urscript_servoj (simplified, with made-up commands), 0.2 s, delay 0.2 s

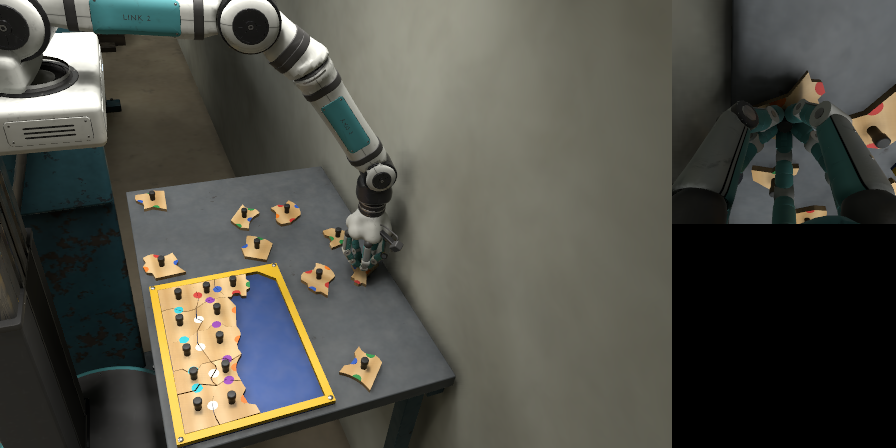R joints 8 83 62 0 34 -149, 674 -90 875, 0 0 -100, -77 64 0, 13, tips 0 -14 147, 14 -5 147, 9 12 147, -9 12 147, -14 -5 147. Torso joints 966. Base. Camera 219 -977 1751, 31 73 -62, 94 -32 9
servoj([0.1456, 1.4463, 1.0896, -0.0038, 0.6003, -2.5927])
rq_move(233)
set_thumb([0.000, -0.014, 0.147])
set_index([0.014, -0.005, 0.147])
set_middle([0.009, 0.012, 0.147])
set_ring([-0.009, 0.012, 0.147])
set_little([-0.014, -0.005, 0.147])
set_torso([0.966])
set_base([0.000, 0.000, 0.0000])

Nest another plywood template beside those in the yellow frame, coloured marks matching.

servoj([0.1510, 1.3177, 1.2416, -0.0058, 0.5766, -2.5064])
rq_move(255)
set_thumb([0.000, 0.001, 0.138])
set_index([-0.005, 0.002, 0.134])
set_middle([-0.003, -0.004, 0.134])
set_ring([0.004, -0.005, 0.133])
set_little([0.004, 0.001, 0.134])
